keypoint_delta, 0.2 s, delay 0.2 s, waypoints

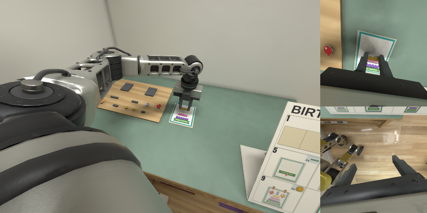R 388 287 -104, 0 100 0, 100 0 -7, 100. L 116 438 455, -1 100 0, 95 1 -31, 29. Base. Head 49 44. Camera 1324, 0 69 72, 100 0 0

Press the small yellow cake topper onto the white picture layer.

R500500498500500501500501502 L499510501494500500509500496 B500500500 E500500
